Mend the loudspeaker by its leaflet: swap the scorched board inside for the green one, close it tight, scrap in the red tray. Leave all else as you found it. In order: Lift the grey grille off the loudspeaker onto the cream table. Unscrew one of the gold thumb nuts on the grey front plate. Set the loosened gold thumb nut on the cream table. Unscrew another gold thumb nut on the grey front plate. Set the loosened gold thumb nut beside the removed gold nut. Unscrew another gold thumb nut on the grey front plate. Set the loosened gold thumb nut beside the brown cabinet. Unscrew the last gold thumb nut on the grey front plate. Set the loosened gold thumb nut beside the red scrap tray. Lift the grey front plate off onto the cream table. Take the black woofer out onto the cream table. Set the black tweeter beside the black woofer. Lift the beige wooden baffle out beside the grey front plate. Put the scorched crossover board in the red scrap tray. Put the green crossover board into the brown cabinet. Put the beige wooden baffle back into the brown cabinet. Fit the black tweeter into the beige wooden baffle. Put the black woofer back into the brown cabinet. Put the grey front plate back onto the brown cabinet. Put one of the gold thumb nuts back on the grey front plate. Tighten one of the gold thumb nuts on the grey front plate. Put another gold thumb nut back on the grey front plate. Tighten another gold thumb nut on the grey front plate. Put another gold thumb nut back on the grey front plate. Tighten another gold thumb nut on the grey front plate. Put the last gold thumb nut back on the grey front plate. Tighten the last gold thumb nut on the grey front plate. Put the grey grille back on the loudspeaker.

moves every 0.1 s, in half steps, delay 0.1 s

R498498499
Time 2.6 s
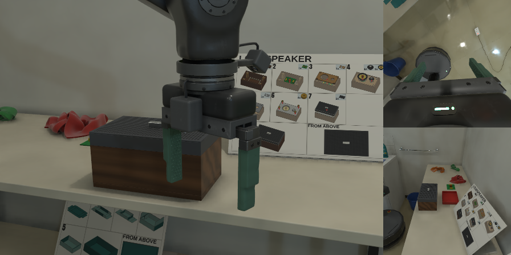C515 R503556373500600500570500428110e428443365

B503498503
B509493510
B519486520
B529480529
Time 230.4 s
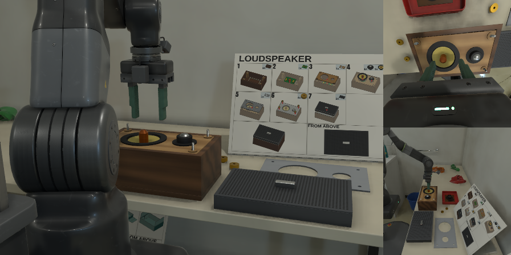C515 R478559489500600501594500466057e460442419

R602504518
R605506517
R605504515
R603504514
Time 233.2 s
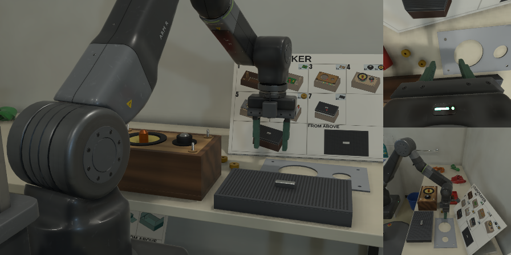C515 R547587500500600500594500466057e498469450

R499550497
R497540497
R497528497
R498512499
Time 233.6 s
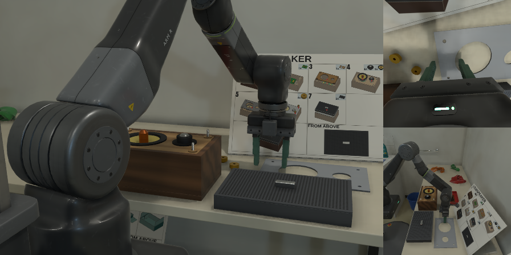C515 R547597500500600500594500466057e500473454

hold
hold
R499498497500500500460
R499498497500500500460
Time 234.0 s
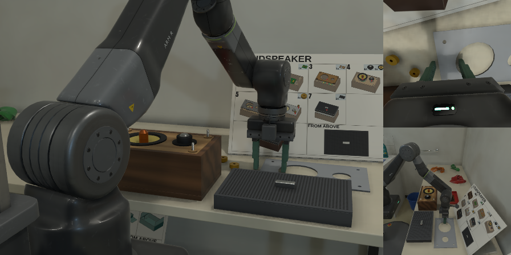C515 R547598500500600500594500466057e500473454

R498498499500500500460
R498498499500500500460
R498498499500500500490
R499498497500500500490
R499498497500500500490
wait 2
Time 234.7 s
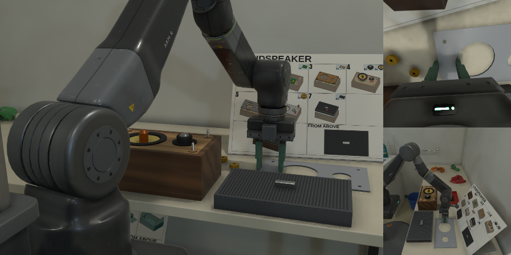C515 R547598500500600500594500466042e500473454

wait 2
R500478500
R498452499
R498424499
R490408498
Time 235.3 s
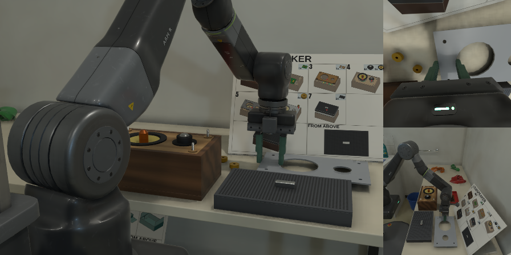C515 R547589500499600500594501466042e498469450

R467406499
R441414498
R426422499
R420430499
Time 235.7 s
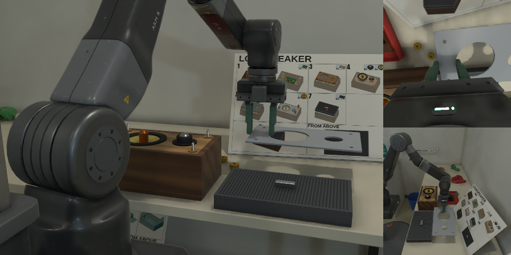C515 R537570500500600500594500466042e488458442

R411446500
R401464498
R396480499
R394490498
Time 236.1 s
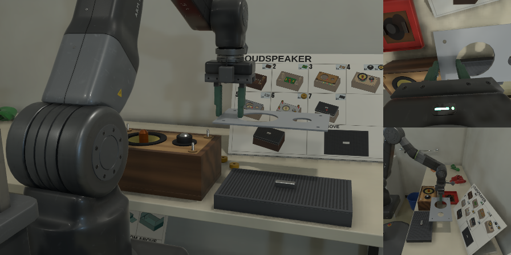C515 R513562500500600500594500466042e476451435

R394496498
R394496498
R394496498
R393498495
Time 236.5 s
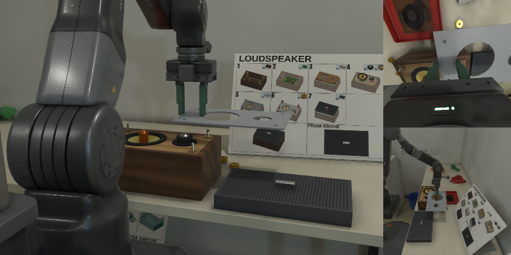C515 R493562500500600500594500466042e466447431

R393498495
R394498498
R399500497
R407500498
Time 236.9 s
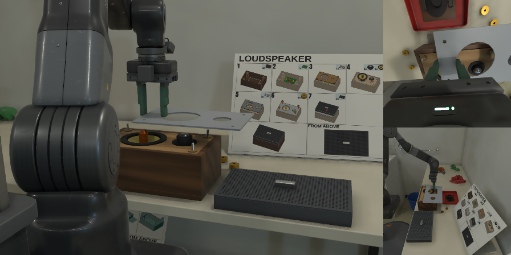C515 R468562500500600500594500466042e457446428

R427500497
R449500499
R475500497
hold
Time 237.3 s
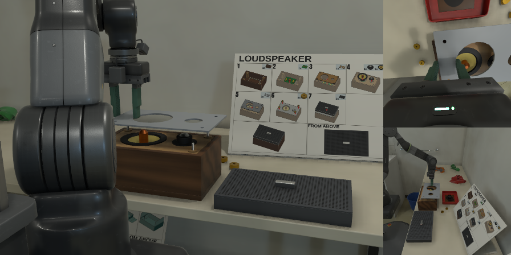C515 R459562499500600500594500466042e452446427

hold
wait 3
R503498499
hold
R503498499499500497500
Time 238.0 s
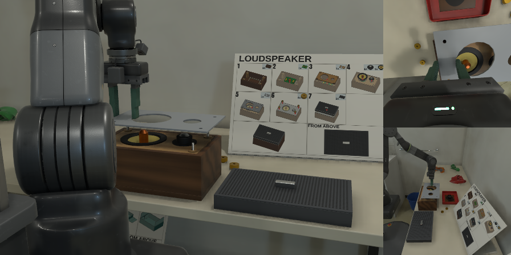C515 R459562500499600500594501466042e453446427

hold
hold
hold
R489502483
R479504471
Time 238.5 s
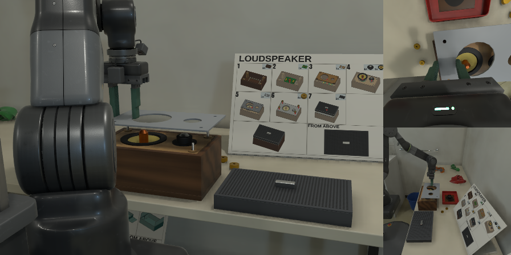C515 R459562499500600500594500466042e452445427

R479506471
R487506478500500500500
R492508487
R496508492
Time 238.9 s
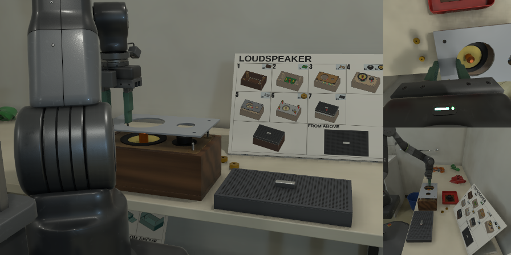C515 R455564494500600500594500466042e451445425

R499512496
R501518496
R501522498
R501520498
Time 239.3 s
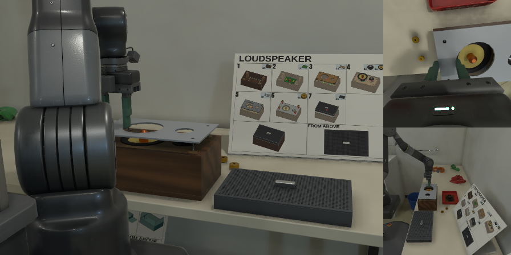C515 R455568494500600500594500466042e450446427

R501518498
R501516498
R501510498
hold
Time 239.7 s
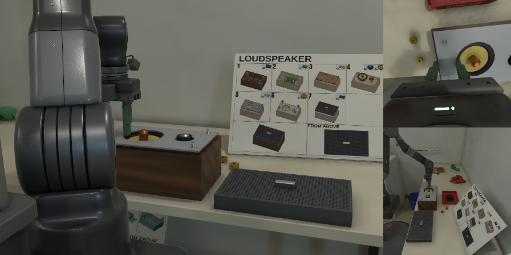C515 R455572494500600500594500466042e450447429

hold
R501502498500500500514
R501502498500500500513
hold
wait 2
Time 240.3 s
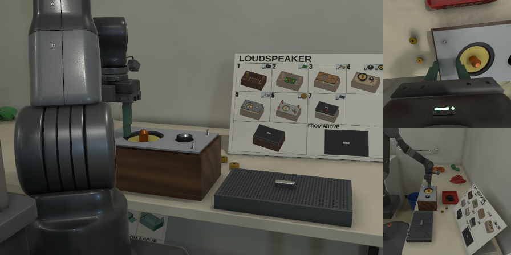C515 R455572494500600500594500466048e450447430

hold
hold
hold
R501478498
R504456499502500501483
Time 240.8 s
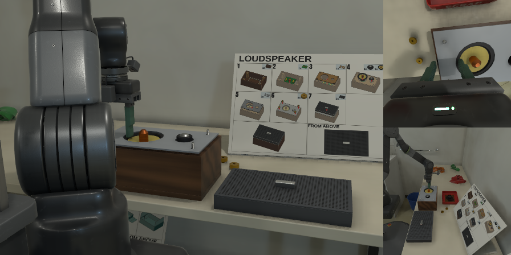C515 R455571494500600500594500466055e450446429

R526444505
R551448516
R576470525
R593494531
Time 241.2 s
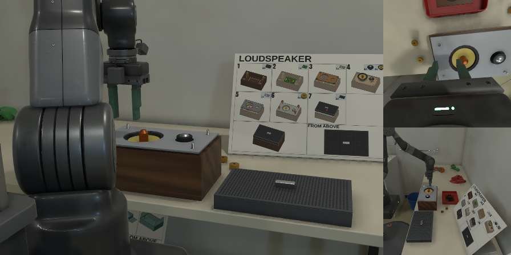C515 R467561498499600501594501466038e455444425

R598504533
R600506534
R598508533
R597516533
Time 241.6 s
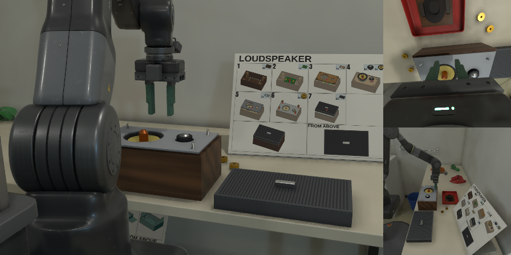C515 R488563506499600500594501466038e463448434

R589534530
R582554527
R576566525
R572570524
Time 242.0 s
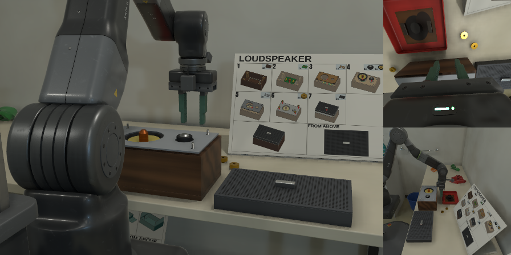C515 R504573511499600500594501466038e472457446

R569568521
R565562521
R550548516
R533532510
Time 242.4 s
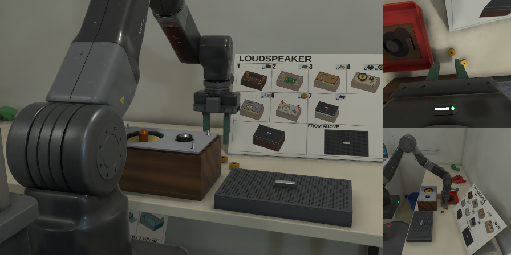C515 R517586516499600500594501466038e481466456

R516514504
hold
hold
hold
hold
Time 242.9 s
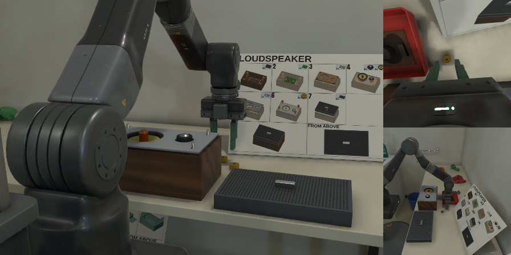C515 R519588516500600501594500466038e483468457

hold
R498500499
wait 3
R499512497
R497526497
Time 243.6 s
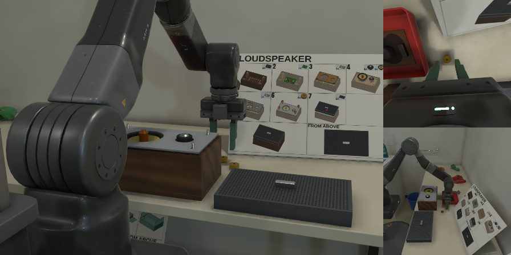C515 R519589516500600501594500466038e483469458

R498532499498500499500
R498528499
R499524497
R499516497
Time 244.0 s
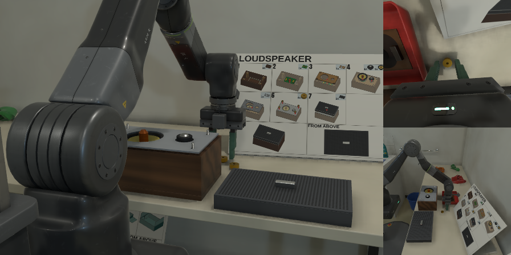C515 R519596516500600500594500466038e483472461

hold
R501502498
R501500498500500500462
hold
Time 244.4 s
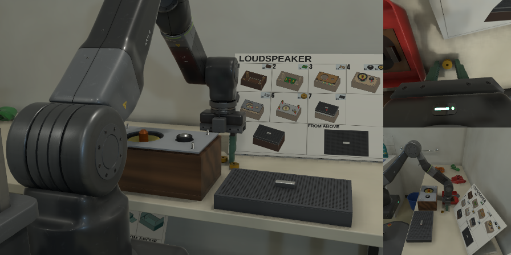C515 R519597516500600500594500466038e484473461

R498498499
hold
hold
hold
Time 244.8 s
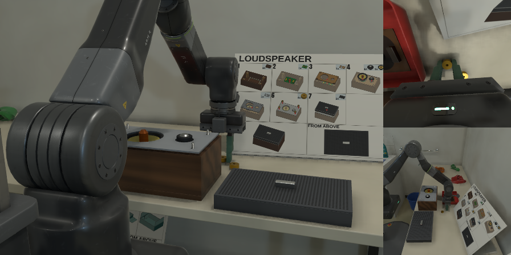C515 R519597516500600500594500466023e484473461

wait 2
R499478497502492501500
R499458496502484501500
R497442486500476500500
R491436478498470499500
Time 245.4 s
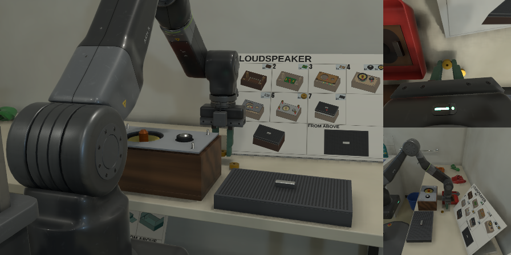C515 R519590515500600500597500476023e482468457

R489432473500466500500
R488434468500464500500
R488436468500464500500
R486436467500466500500
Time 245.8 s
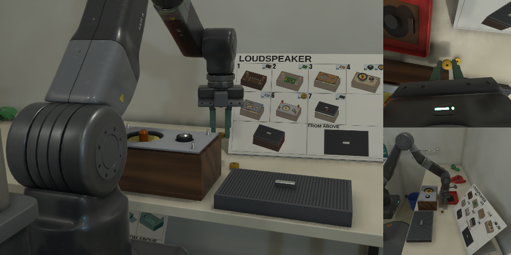C515 R516574508500600500600500506023e479459447

R487438466500466500500
R486442461500466500500
R483454453498466499500
R478468443498464499500
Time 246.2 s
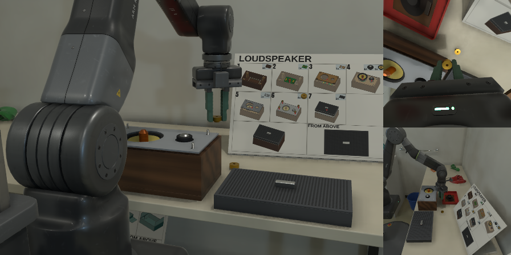C515 R513563499500600500595500531023e475451436

R474482435500464500500
R474490431500466500500
R474494431500466500500
R476496432499466502500
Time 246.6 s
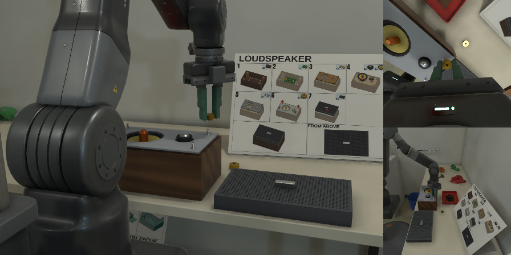C515 R507561485500600500584500555023e471445424

R476496432499466502500
R474496431498466499500
R473496433500464500500
R474496435500466500500
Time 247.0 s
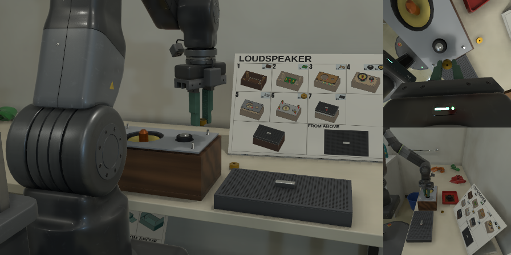C515 R502561471500600500567500574023e467441413

R480496444500472500500
R485496459500480500500
R491498478500488500500
hold
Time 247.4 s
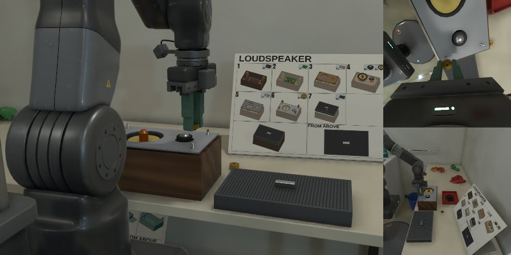C515 R499561464500600500556500583023e464439405

hold
hold
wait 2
R500516500
R500534500
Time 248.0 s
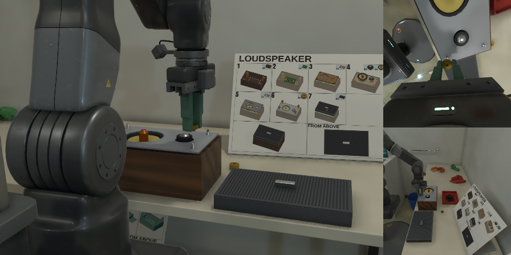C515 R499562464500600500556500583023e465439406

R500532500
R501520498
R501514498
R500514500
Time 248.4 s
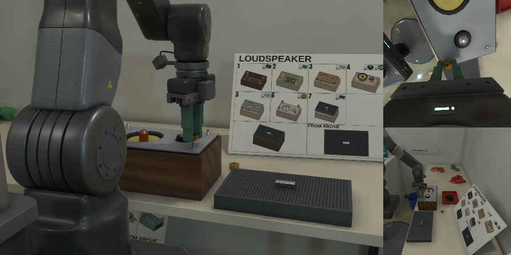C515 R499567464500600500556500583023e466440411

R500514500
R499512497
R499508497
hold
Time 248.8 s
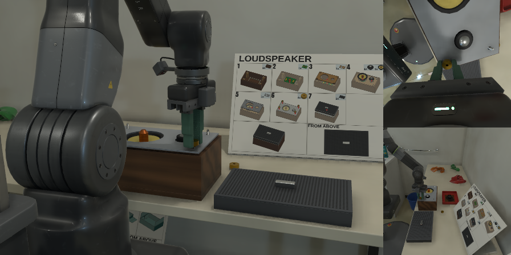C515 R499570464500600500556500583023e467441413

hold
R499502497500546500500
R499502497500592500500
R501502498500612500500
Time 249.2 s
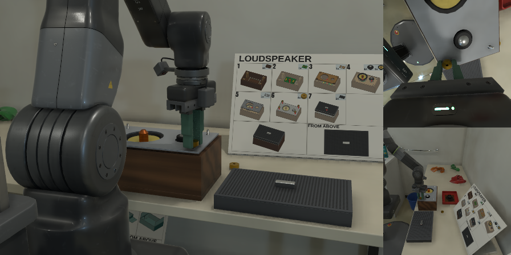C515 R499570464500600500580500560023e467441413

R501502498500612500500
R501502498500612500500
R501502498500614500500
R501502498500614500500
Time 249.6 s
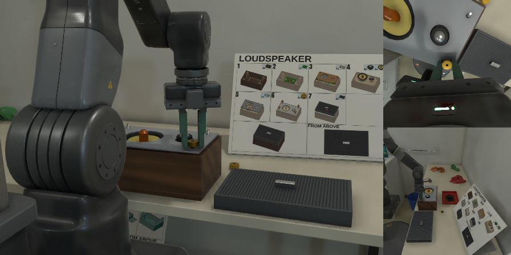C515 R499570464500600500600500492023e467441413

R501502498500612500500
R501502498500612500500
R501502498500614500500
R501502498500614500500
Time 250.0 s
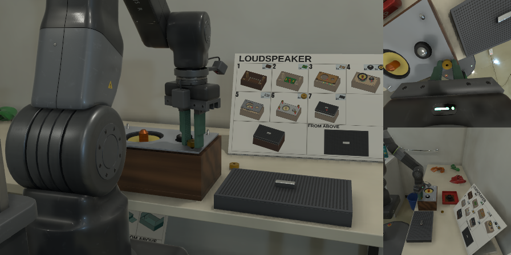C515 R499570464500600500562500421023e467441413

R501502498500614500500
R501502498500612500500
R501502498500612500500
R501502498500614500500
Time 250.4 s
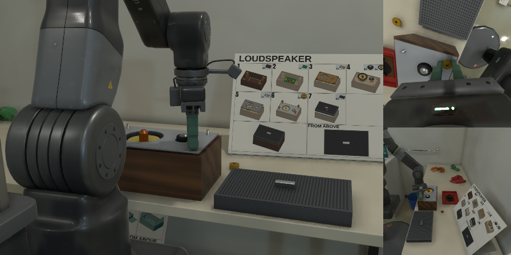C515 R499570464500600500484500401023e467441413

R501502498500614500500
R501502498500614500500
R501502498500612500500
R501502498500612500500
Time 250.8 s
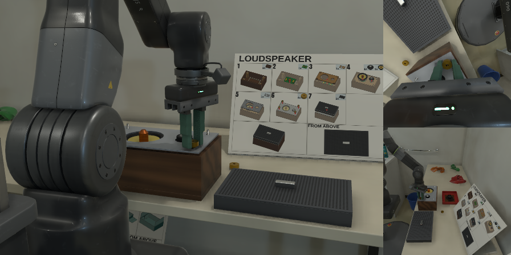C515 R499570464500600500411500454023e467441413

R501502498500606500515
R501502498500568500511
R501502498500526500500
R501500498
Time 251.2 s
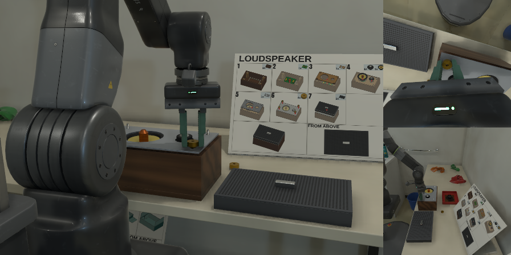C515 R499570464500600500400500503038e467441414

hold
hold
R498500499500492500500
R498500499500454500500
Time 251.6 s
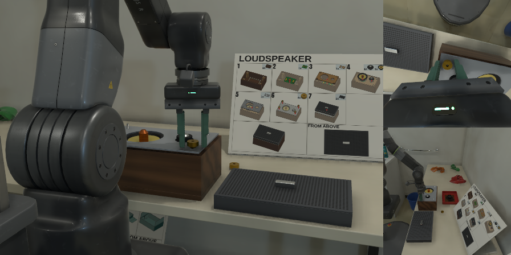C515 R499570464500600500400500501034e467441413

R501500498500414500500
R501498498500394500500
R501498498500390500500
R498500499500388500500
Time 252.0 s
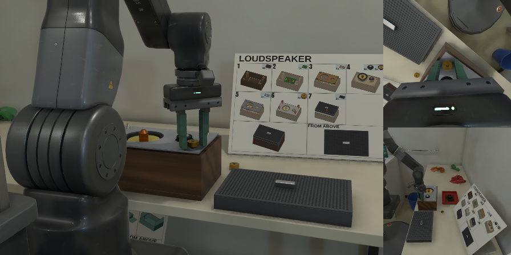C515 R499570464500600500424500435034e467441413

R498500499500388500500
R500500500500390500500
R501498498500390500500
R501500498500390500500
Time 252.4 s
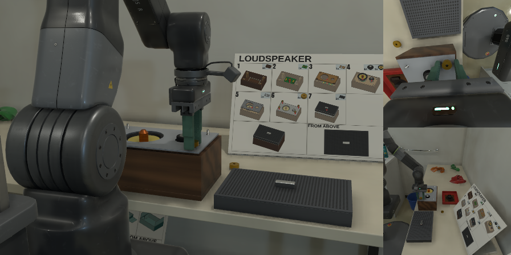C515 R499570464500600500485500401034e467441413

R498500499500388500500
R498500499500388500500
R500498500500390500500
R501498498500390500500
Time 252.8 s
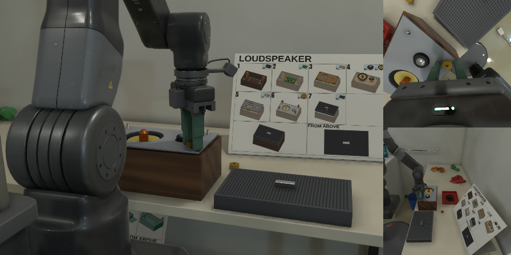C515 R499570464500600500563500422034e467441413

R501500498500390500500
R499500497500390500500
R498500499500388500500
R500500500500388500500
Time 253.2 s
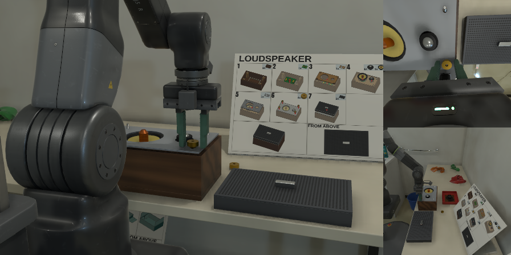C515 R499570464500600500600500503034e467441413

R500500500500390500500
R501498498500390500500
R499498497500388500500
R500500500500388500500
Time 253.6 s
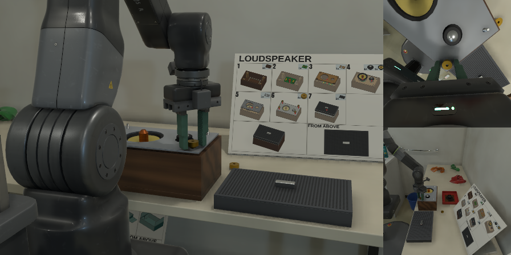C515 R499570464499600500566500575034e467441413

R500500500501390498500
R500500500501390498500
R499498497500390500500
R499498497500390500500
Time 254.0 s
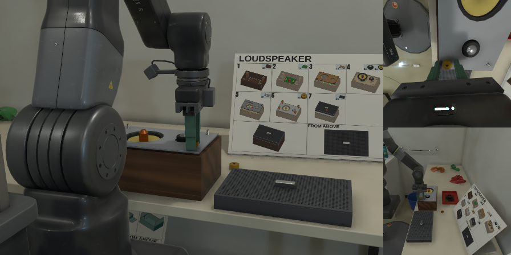C515 R499570464500600500490500599034e467441413

R500498500500388500500
R500500500500388500500
R500500500500396500500
R499500497500436500500
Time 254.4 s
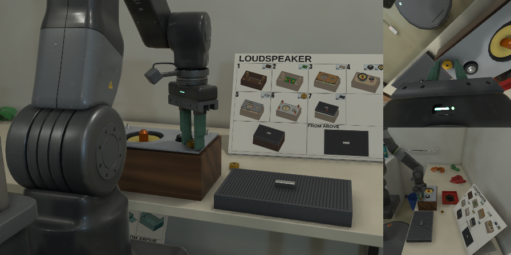C515 R499570464500600500427500568034e467441413

R499500497500476500500
hold
R500498500500500500466
hold
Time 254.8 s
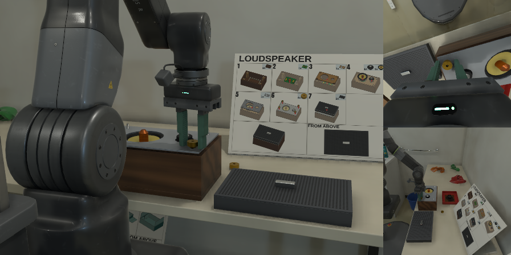C515 R499570464500600500415500552034e467441413

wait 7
R501500498
hold
hold
R501502498500546500500
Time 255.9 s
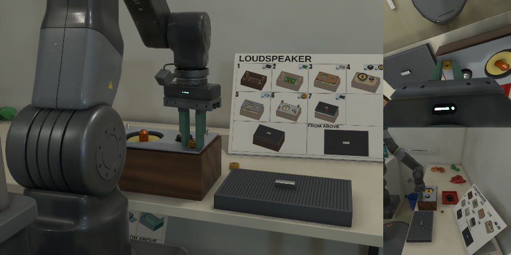C515 R499570464500600500415500553024e467441413

R501502498500592500500
R501502498500610500500
R501500498500612500500
R501500498500612500500
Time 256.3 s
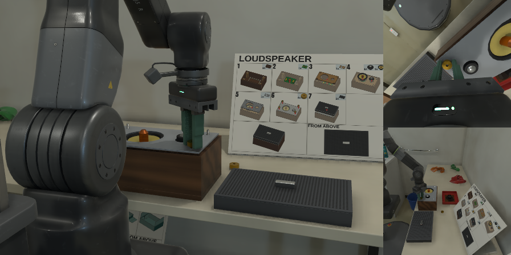C515 R499570464500600500462500593024e467441413

R501500498500612500500
R501500498500612500500
R501500498500612500500
R501500496500612500500
